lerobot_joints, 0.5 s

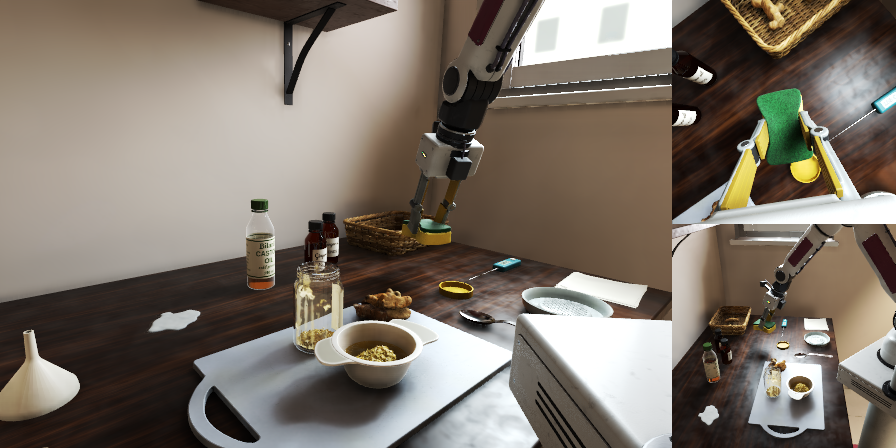R joints -22 33 108 -1 16 1, 579 219 118, 38 14 -91, 36 -93 0, 43. Camera -208 343 275, 98 7 -21, 8 -100 2
{"j1.pos": -21.5, "j2.pos": 32.8, "j3.pos": 107.7, "j4.pos": -1.1, "j5.pos": 15.7, "j6.pos": 1.4, "grip.pos": 30}

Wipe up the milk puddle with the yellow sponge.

{"j1.pos": -36.5, "j2.pos": 26.7, "j3.pos": 113.9, "j4.pos": -13.8, "j5.pos": 16.8, "j6.pos": 21.8, "grip.pos": 24}
